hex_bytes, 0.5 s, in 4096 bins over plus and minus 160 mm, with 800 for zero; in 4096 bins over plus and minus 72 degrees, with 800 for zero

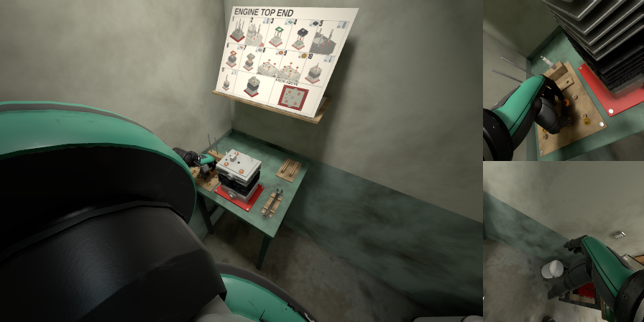R 577 148 -108, 0 100 0, 68 0 73, 96, tips 15 -12 123, 21 106 124, 4 106 125, -13 107 122, -28 104 102. L -158 608 516, 0 100 0, -55 0 -83, 5, tips 18 -32 107, 18 -60 108, 6 -44 67, -10 -41 60, -22 -41 54. Base. Head 43 45. Camera 641, 0 71 70, 100 1 0

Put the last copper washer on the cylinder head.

80080080080080080000080080080080080080080080080080080080080080080098173F3F380B80A80DF99800800800800800800800800800800800800800800800800800800800800
